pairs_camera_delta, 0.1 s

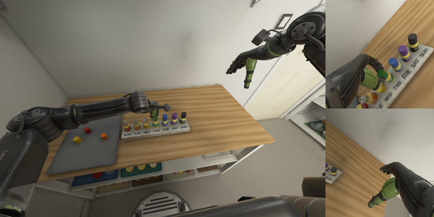R 319 -131 464, 0 70 71, -15 -70 69, 96, tips 15 -12 123, 21 106 124, 4 106 125, -13 107 122, -28 104 102. L -45 46 607, 4 71 71, -20 70 -69, 21, tips 16 -29 124, 24 -65 125, 6 -65 125, -10 -43 56, -22 -42 51. Base. Camera 1359, 0 -70 -71

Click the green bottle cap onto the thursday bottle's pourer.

R: position x=+0 y=+0 z=+0 | L: position x=+0 y=+1 z=+1 grip=-15 thumb thumb_x=+1 thumb_y=-15 thumb_z=-4 index index_x=-1 index_y=+9 index_z=-3 middle middle_x=+0 middle_y=+6 middle_z=-2 ring ring_x=+0 ring_y=+0 ring_z=+0 little little_x=+0 little_y=+0 little_z=+0 | base forward=+0 left=+0 turn_left=+0.0
